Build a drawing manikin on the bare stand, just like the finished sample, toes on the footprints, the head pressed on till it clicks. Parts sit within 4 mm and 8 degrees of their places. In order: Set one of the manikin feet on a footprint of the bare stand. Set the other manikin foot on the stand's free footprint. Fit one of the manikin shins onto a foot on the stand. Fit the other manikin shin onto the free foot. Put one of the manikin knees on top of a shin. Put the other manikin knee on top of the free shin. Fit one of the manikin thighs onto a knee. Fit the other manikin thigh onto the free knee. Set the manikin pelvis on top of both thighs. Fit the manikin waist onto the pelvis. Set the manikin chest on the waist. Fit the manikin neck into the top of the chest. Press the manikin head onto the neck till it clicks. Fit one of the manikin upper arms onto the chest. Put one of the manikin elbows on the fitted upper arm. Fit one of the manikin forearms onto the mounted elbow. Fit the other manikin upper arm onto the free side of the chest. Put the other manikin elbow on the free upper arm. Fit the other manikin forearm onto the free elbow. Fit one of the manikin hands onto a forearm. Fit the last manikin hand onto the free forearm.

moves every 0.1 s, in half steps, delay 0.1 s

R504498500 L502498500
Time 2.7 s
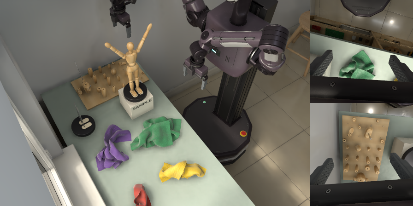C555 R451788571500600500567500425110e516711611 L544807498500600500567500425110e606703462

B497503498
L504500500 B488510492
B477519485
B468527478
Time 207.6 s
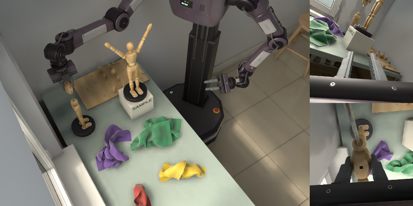C555 R397779470500600500584500554033e453740539 L564843520403488480486457589030e645771537

R503516504
R503536504
R503554504
R501564503
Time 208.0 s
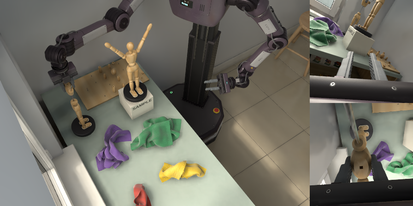C555 R397785470500600500584500554033e453742540 L564843520403488480486457589030e645771537

R501558503
R501542503
R503528504
R503516504
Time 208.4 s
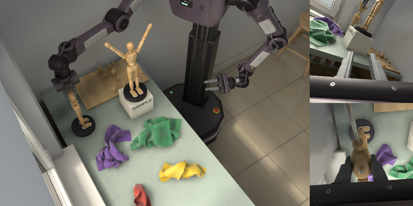C555 R397797470500600500584500554033e452743541 L564843520403488480486457589030e645771536

hold
R503498504
hold
hold
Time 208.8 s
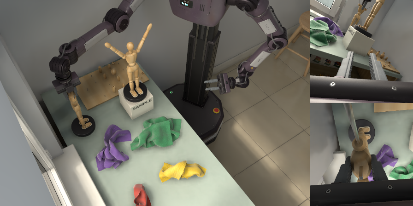C555 R397798470500600500584500554033e452743541 L564843520403488480486457589030e645771537

hold
hold
R505498504
hold
hold
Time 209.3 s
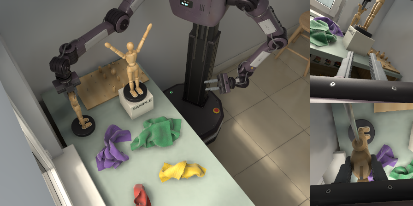C555 R397798470500600500584500554033e453744541 L564843520403488480486457589030e645771537

hold
R504498502500500500510
R502498501500500500508
hold
R503498504
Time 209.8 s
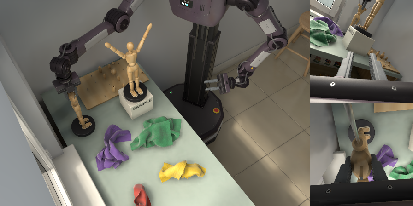C555 R397798470500600500584500554040e452743541 L564843520403488480486457589030e645771537

hold
hold
R503488504
R503468504
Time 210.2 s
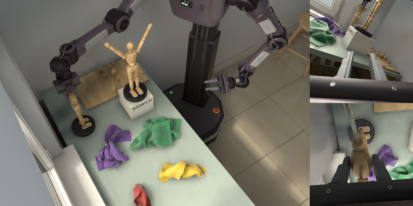C555 R397798470500600500584500554041e453744541 L564843520403488480486457589030e645771537

R501440503
R501414503
R501398503498500499500
R502394501497500501500
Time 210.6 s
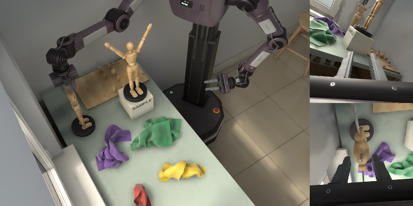C555 R397784470500600499584500554041e453742540 L564843520403488480486457589030e645771537

R496402500489502504500
R483414499477504507500
R470430508471504510500
R459446521469504514500
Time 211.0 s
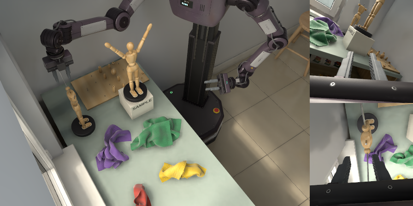C555 R393761470494599484585513551041e454740538 L564843520403488480486457589030e645771537

R451460534470506517487
R446468545473508520500
R443476555477508525500
R445482565480508528500
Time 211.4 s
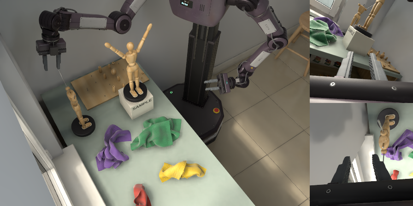C555 R383754477481592466584533543040e455747541 L564843520403488480486457589030e645771536

R449488571485508531500
R455494576491506533500
R464504580497504534500
R474516583503502535500
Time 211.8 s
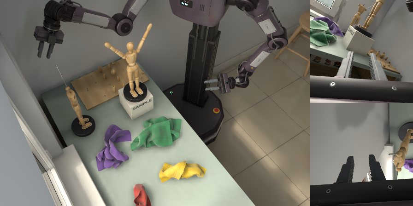C555 R371753496455580460573559534028e456762554 L564843520403488480486457589030e645771536

R482522576507502532500
R492524558509500524500
R500520538508498515500
hold
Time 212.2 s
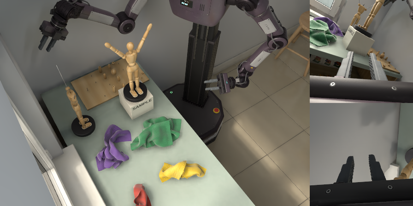C555 R368758508441572464562569537028e457770567 L564843520403488480486457589030e645771536

hold
R502498501
hold
B500503498
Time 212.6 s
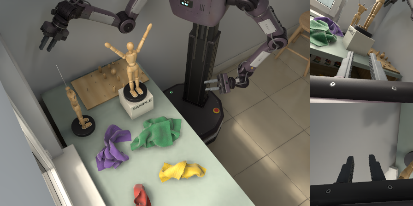C555 R368758509440572464561570538028e457771570 L564843520403488480486457589030e645771536

B501512492
B503524485
B504536477
B505545471
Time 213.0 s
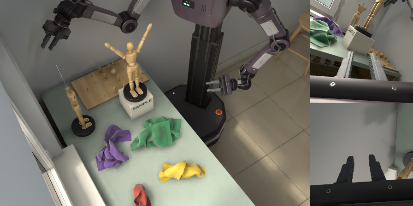C555 R371759512439572466562570536028e461771570 L567842516402489483489458590030e649771531

B506552467
B507557464
B508558462
B508555463
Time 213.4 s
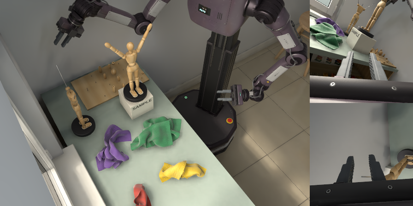C555 R385758517436572473565570530028e479771566 L580843500401488493499457590030e662771509

B506551467
B505544472
B504535477
B503523484
